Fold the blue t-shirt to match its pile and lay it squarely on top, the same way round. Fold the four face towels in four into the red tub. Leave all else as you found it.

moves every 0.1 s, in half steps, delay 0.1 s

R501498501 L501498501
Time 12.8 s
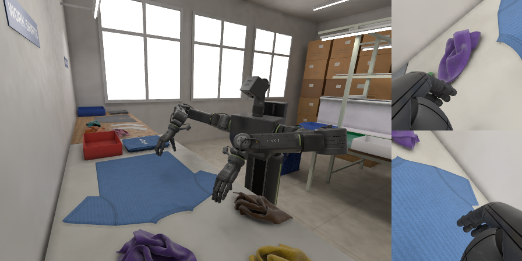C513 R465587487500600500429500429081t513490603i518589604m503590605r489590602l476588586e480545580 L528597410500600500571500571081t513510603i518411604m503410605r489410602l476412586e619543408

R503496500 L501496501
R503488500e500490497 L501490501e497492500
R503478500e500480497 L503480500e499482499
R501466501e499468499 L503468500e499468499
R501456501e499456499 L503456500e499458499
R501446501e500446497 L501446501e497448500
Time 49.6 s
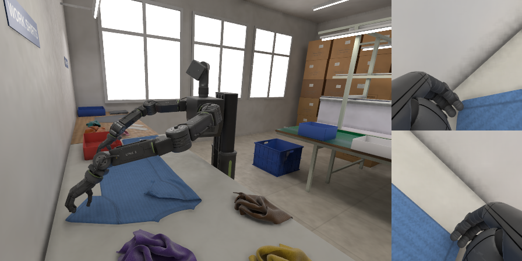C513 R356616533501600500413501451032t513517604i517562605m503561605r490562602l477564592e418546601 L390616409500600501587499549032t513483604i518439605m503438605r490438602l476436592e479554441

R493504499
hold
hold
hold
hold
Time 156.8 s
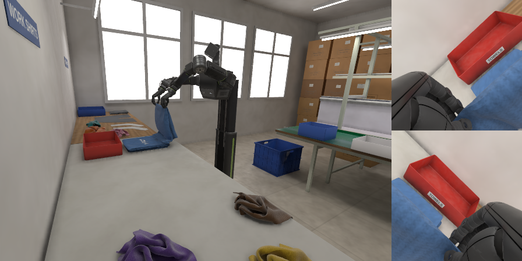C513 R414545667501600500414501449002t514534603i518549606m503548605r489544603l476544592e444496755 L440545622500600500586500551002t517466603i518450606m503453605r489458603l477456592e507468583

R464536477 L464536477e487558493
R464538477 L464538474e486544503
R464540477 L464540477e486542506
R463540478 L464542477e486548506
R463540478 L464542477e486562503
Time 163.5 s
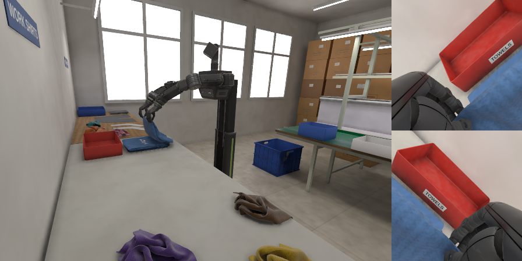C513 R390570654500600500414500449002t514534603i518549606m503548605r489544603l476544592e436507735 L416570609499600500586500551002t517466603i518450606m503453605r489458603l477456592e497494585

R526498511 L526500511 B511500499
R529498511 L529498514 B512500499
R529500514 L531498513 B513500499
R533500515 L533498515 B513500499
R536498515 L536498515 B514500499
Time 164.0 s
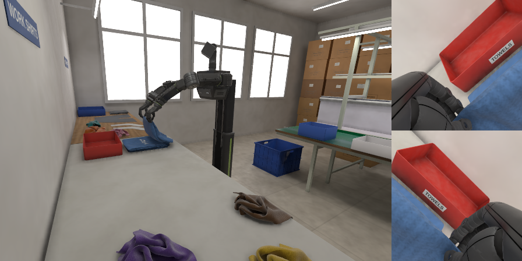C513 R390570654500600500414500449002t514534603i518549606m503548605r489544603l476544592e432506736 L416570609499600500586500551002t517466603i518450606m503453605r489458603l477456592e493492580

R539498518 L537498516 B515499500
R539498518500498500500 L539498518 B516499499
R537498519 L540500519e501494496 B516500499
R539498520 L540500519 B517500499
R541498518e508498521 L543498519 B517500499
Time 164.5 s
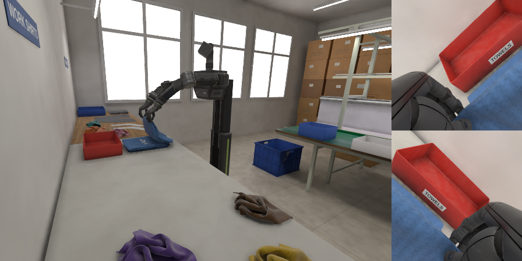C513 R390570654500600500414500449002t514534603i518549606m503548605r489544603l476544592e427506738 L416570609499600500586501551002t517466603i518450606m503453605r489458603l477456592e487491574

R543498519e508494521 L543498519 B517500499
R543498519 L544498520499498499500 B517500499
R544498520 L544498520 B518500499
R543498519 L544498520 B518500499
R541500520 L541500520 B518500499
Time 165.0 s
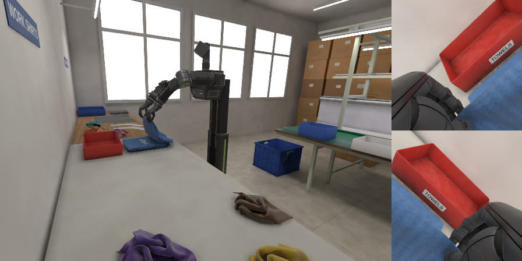C513 R390570654500600500414500449002t514534603i518549606m503548605r489544603l476544592e421506739 L416570609500600499586501551002t517466603i518450606m503453605r489458603l477456592e479490569

R543498519 L543500519 B518499499
R543498519 L544500520 B518499499
R543498519 L544498520e501496496 B517500499
R540498519 L541498520e500498500 B516500499
R540498519 L541498518e497496500 B516500499
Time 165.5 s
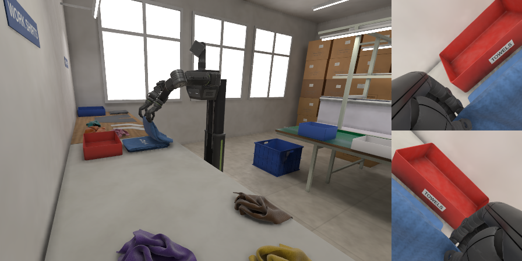C513 R390570654500600500414500449002t514534603i518549606m503548605r489544603l476544592e416506740 L416570609500600499586501551002t517466603i518450606m503453605r489458603l477456592e472490564

R539498518 L539498518 B516500499
R536498518500498500500 L536500518 B515500499
R533500515 L533500515 B514500499
R533498515 L533500515 B513500499
R533498515 L533498515 B512500499
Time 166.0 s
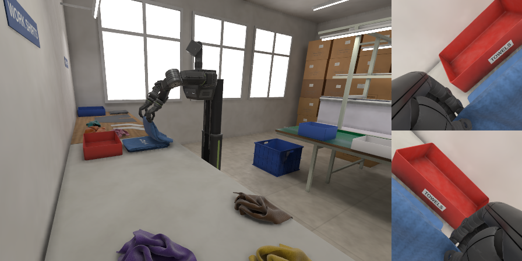C513 R390570654500600500414500449002t514534603i518549606m503548605r489544603l476544592e412505740 L416570609500600499586500551002t517466603i518450606m503453605r489458603l477456592e465491560

R530498512 L530498512 B511500500
R529498511 L529498511 B510500500
R524498509 L524498509 B509500499
R521498509 L521500509 B508500499
R519498507 L520498508e497496503 B507500500
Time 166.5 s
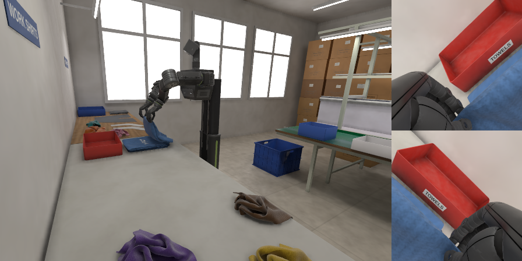C513 R391570655500600500414500449002t514534603i518549606m503548605r489544603l476544592e409505740 L416570609500600499586500550002t517466603i518450606m503453605r489458603l477456592e460491558

R516498507 L517498508 B505499500
R513498504 L514498505501498501500 B504499500
R510498504 B503500500
R509498503 L507500501
L506500497500500500500
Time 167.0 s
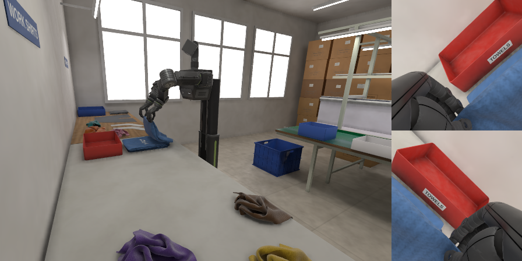C513 R391570655500600500414500449002t514534603i518549606m503548605r489544603l476544592e408505740 L417570610499600500586500551002t517466603i518450606m503453605r489458603l477456592e458491557

hold
hold
hold
hold
L503498500
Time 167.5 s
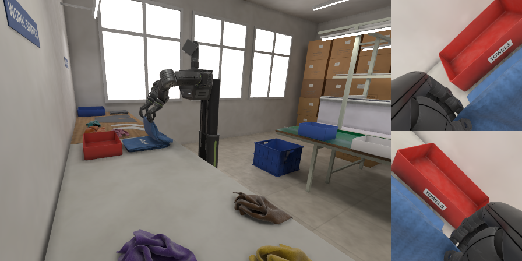C513 R391570655500600500414500449002t514534603i518549606m503548605r489544603l476544592e408505740 L417570609500600500586500551002t517466603i518450606m503453605r489458603l477456592e458491557

hold
hold
hold
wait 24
R487514490 L488514489
R474528481 L474530481
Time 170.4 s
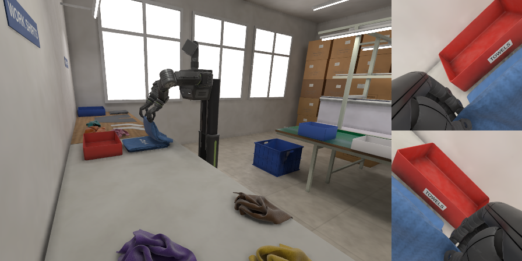C513 R391570655500600500414500449002t514534603i518549606m503548605r489544603l476544592e408506740 L417570609500600500586500551002t517466603i518450606m503453605r489458603l477456592e458491557

R464540474 L464542474
R460544473 L461544474
R461544474 L463544475
R464544477 L463544475e497520506
R464542477 L466544475
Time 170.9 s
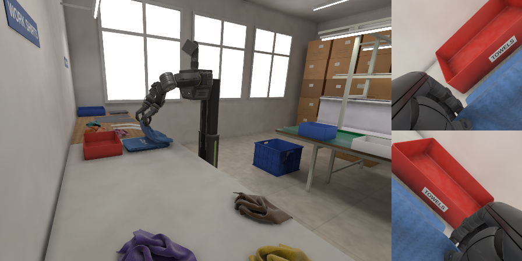C513 R382580649500600500414500449002t514534603i518549606m503548605r489544603l476544592e405510734 L408580604500600500586500551002t517466603i518450606m503453605r489458603l477456592e458497558

R466544475 L466544475
R463544475 L463544475e503540506
R463544475 L463544475e509554503
R463544475 L463544475e514560500
R464544477 L466546475e516562501
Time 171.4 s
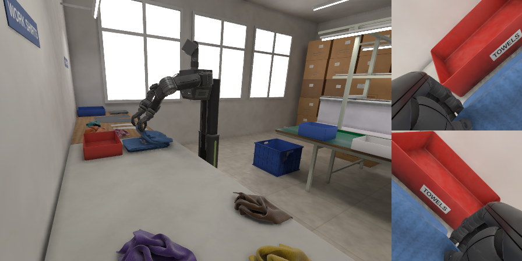C513 R374590644500600500414500449002t513534603i518549606m503548605r489544603l476544592e403515726 L400590599500600500586500551002t517466603i518450606m503453605r489458603l477456592e459505559

R466546475 L464546474e516566507
R464546477 L464548474e514562511
R464546474 L464548474
R464546477 L466548475
R466544475 L467546477
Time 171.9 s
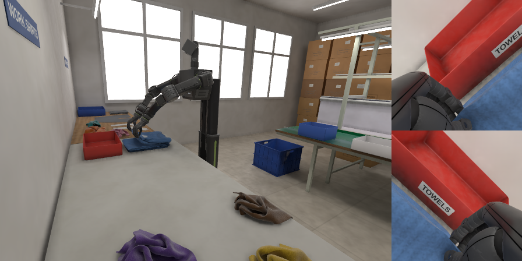C513 R366600639500600500414500449002t513534603i518549606m503548605r489544603l476544592e401520718 L392600594500600500586500551002t517466603i518450606m503453605r489458603l477456592e461516561

R466544478 L467542477
R470542479e496520452 L468540478
R471540481 L471540481
R474536481 L474536481
R476532482 L477534484
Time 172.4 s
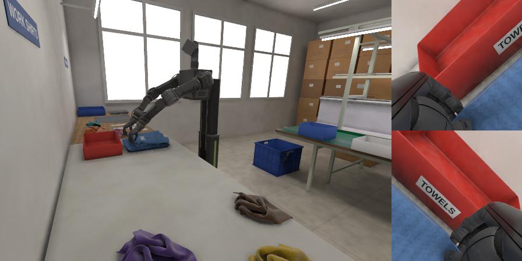C513 R359609635500600500414500449002t513534603i518549606m503548605r489544603l476544592e401524709 L385609590500600500586500551002t516466603i518450606m503453605r489458603l477456592e460522567

R478530485 L480530483
R481526488 L483528486
R486524489 L484524488
R488524489 L487524488
R488526489t502517493m501494497 L488526489t499483493
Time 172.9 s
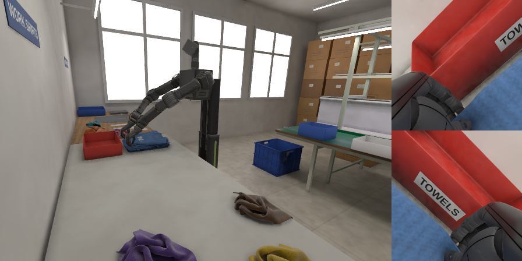C513 R357612633500600500414500449002t513534603i518549606m503548605r489544603l476544592e401527703 L382612588499600500586500551003t516467603i518451606m503453605r489458603l477456592e459526573

R487530490r501498499 L488530489
R487530490i499487495 L488530489
hold
hold
hold
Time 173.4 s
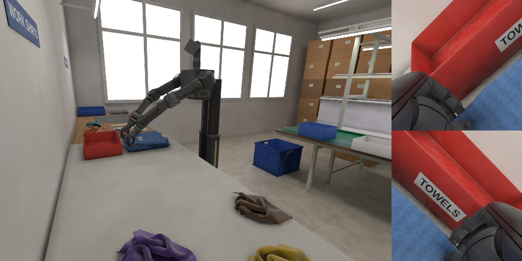C513 R356612633500600500414500449002t512533603i518548606m504547605r489544603l476544592e401527700 L382612588499600500586500550003t516467603i518451606m503453605r489458603l477456592e458527575

hold
hold
hold
hold
L500528494
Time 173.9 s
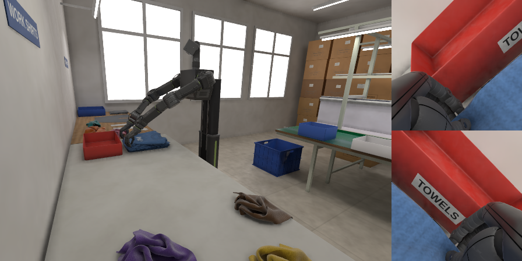C513 R355612632500600500414499449001t512535602i519549606m504548605r489544603l476544592e401527700 L381612587499600500586501551002t516465602i518450606m503452605r489458603l477456592e458527575

Lt499485494i499514495
hold
Rr501495498 Lm501507497
Rt503514494
hold
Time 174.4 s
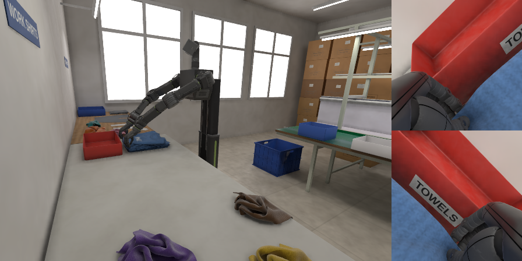C513 R354612631499600499414499449000t512538602i519552606m504550605r490545603l476544592e401527700 L380612587498600500586501551001t517462602i517448606m503450606r489457603l477456592e458527575

hold
hold
hold
hold
hold
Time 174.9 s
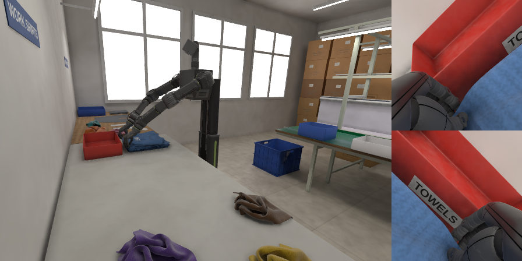C513 R353612631499600499414498449000t512539601i519552606m504551605r490544603l476544592e401527700 L379613586498600499586502551000t518458600i517444607m504449606r489457603l477456592e458527575

Rr500496498 Lt497493497
hold
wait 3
R511524508 L513520507
R516508510 L516504510
R519490512 L519488512e500482480
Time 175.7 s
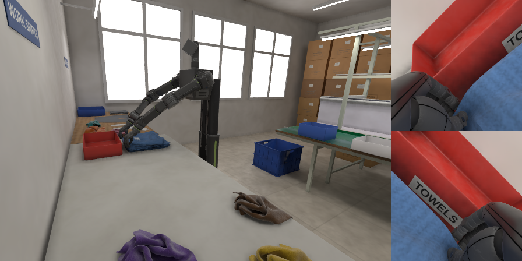C513 R354612632499600499414499449000t512538602i519552606m504550606r489544603l476544592e401527701 L380613586498600500586502551000t518458600i517445607m504449606r489457603l477456592e458527574

R516488512 L516484510
R510490507
R507494504 Li500518494
Ll500501500
hold
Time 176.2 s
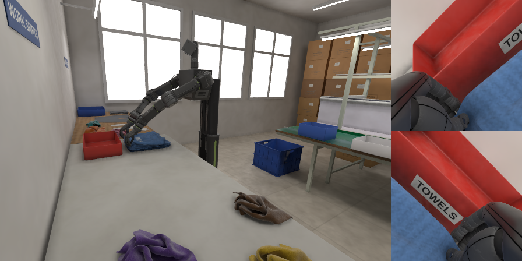C513 R355611633500600500414500449000t513538602i519551606m504550606r489543602l476544592e401526704 L381611588500600500586501551000t518460601i518447607m504451606r489458603l476456592e458524571

L506498500
hold
Lt497490495
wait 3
L503502500
hold
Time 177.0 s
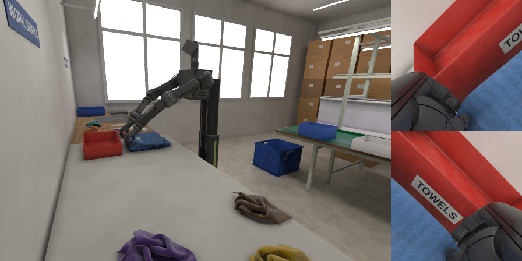C513 R356611633500600500414500449000t513538602i519551606m504550606r489543602l476544592e401526704 L381611588500600500586500551000t518460601i518448607m504451606r489458603l476457592e458524571

hold
hold
R501500499 Lt497490496
R500500497t501508497i498489496m500494498r501500499l500502500 L501500499t497495498i499514495m500506497r500498500l500498500
R497500497t500496501i499497498m500500499r500507500l500506500 L498500496t496506502i500505498m500500499r500493500l500493500
R496500496t500492502i499499499r500508500l500508500 L496500496t495510503i500502498m500499499r500492499l500490500
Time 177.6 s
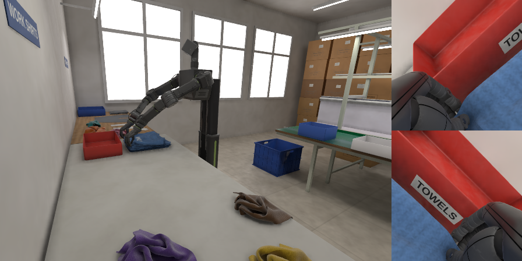C513 R355611633500600500414500449001t513537603i518551606m503550606r490544602l476545592e401526703 L381611587500600500586500551000t517462602i517448607m504451606r489456603l476455592e458524572

R496498496t500485502i500506499m500507499r500512500l500510500 L496498496t495517503i500495498m500492499r500488500l500488500
R496498496t500490502i500502500m500502500r500505500l500505500 L496496496t495511502i500499499m500497499r500495500l500495500
R496496496t500486501i500507500m500507500r500507500l500508500 L497496494t496515501i500493499m500493500r500492500l501493500
R496494496i500502500m500502500r500502500l501504500 L498494496i500498500m500498500r500497500l500497500
R498488496t500486500i500507500m500507500r500507500l501508500 L498490496t498516500i500493501m500493501r500492500l500492500
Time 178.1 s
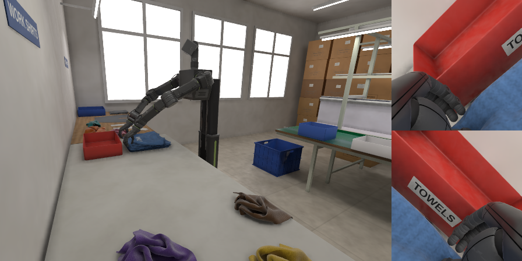C513 R353610632500600500414500449023t513521605i518556605m503556605r489556602l476557592e401526702 L380611586500600500586500551023t512479604i518444605m504444605r489444602l477443592e458524573

R500484497t499488499r500506500l500507500 L500484497t499513500i500495501l500493500
R501474499t499490499m500505500 L501474499t500511499m500495500
R503464500t500499500i500502500e490476507 L503464500t500505500
R504448501t500505501 L506448500t501497500
R510434504t500505501i500503500m500502500r500503500l500502500 L509434503t501495501i500498500m500498500r500497500l500498499
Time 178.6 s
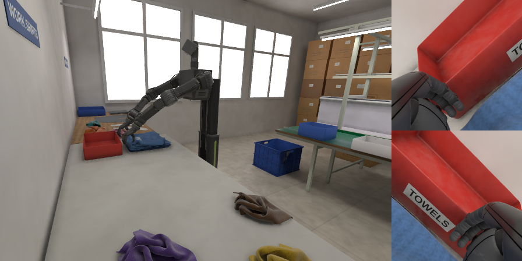C513 R353604632500600500414500449036t513513605i518561605m503562605r489562602l476564592e399523704 L379604586499600500586501551039t511490604i518439606m504438605r489438602l477436592e458521570

R519420507t500503500i500502500 L517422508t501494500
R529414516i500502500m500502500l500502500 L530416512t501497500i500497500m500498500l500498500e507444452
R542418532500498500500 L557420510501504499500e517440439
R555428550500494500500t500499500i500502500m500502500r500501500l500502500 L584428505501508499500m500498500r501499500l500499500
R565438562500492500500m500501500 L600438502501512499500
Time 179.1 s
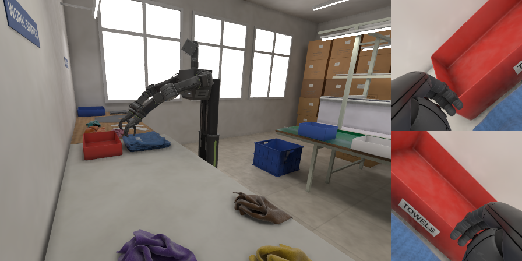C513 R359589636499600500414499448037t513515604i518564605m503564605r489564602l476566592e398515715 L386590588499600500587501549038t512486604i518436606m503436605r489436602l477434592e461510558

R569446566501492499500t500498500m500501500r500502500e519460584 L608444501500512500500t500501500i500499500r500498500l500499500
R572454566501492499500m500501500 L606454505501512499500m500499500
R572464566501490499500 L603464508501512499500l500499500
R575476566501486499500 L599476512500514497500e546480455
R578484566501482499500 L598484513500514497500e542484462
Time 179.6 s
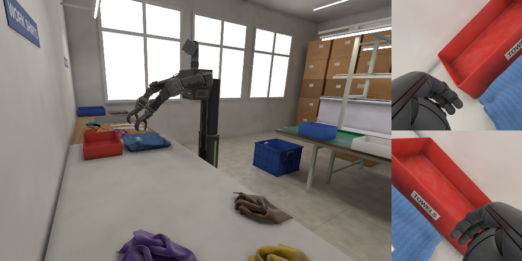C513 R373580649499600500418499443040t512513604i518565605m503566605r489566602l476567592e404508732 L407580589499600500591501542040t512487604i518435606m503434605r489434602l477432592e472503545

R579488565500480500500 L595488516500516497500e539488468
R579490565500478500500 L592490519501516499500e539494471
R581490563500476500500 L590492519500516500500e536500477
R583492563501476499500 L588494521500516500500e536502477
R585494562500476497500 L585496524500516500500e531504482
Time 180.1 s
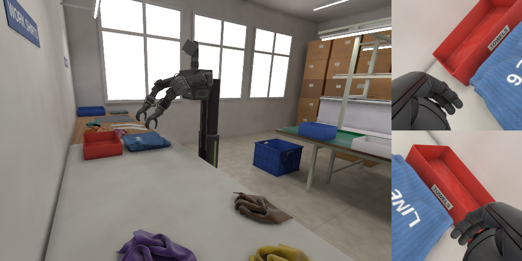C513 R388578663499600500428499431040t512513604i518565605m503566605r489566602l476567592e413503747 L425578593499600500595501531040t512487604i518435606m503434605r489434602l477432592e480502539

R580496558500478497500 L578496525501514499500e524502487
R560498541 L557498519501510499500e517502491
R534500522501492499500 Le511504494
hold
hold
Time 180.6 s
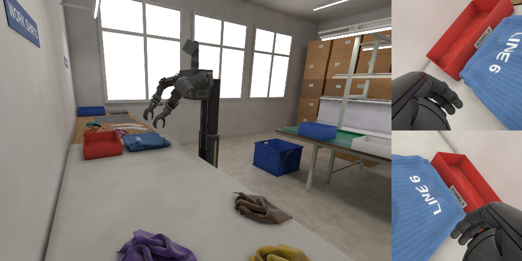C513 R399578670500600500435500424040t512513604i518565605m503566605r489566602l476567592e420499755 L435578596500600500597500525040t512487604i518435606m503434605r489434602l477432592e483503537

hold
hold
B496500500
B485500500
B469500500
